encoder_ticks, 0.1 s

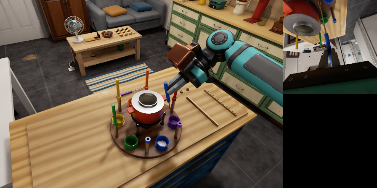R joints 5 -14 100 51 87 -82, 537 136 326, 16 77 -62, -98 20 0, 12. Camera 223 486 726, 59 -43 -68, -57 -82 3
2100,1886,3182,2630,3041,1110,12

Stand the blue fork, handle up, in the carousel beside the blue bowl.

2042,1843,3250,2746,2941,1127,0
